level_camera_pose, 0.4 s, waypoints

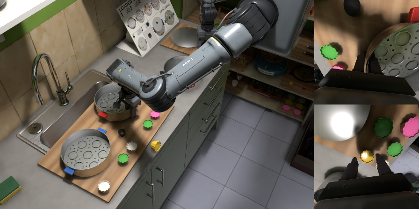R 250 1072 1394, 0 100 0, 99 0 12, 53. L -132 1093 936, 0 100 0, -72 0 69, 17. Base. Camera 1138, -1 74 67, 100 1 0
R562768599500600500599500512053 L467773484500600500428500569017 B500500500

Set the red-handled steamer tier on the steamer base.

L467772484500600500428500569000
